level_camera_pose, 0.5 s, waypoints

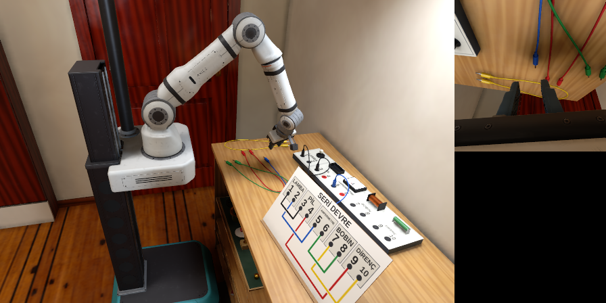R 224 700 1195, -14 84 52, -89 13 -44, 32. Base. Camera 817, 1 53 85, 100 -2 0
R556675549486584552411513456032 B500500500

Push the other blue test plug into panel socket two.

R554689551476577559407499463032
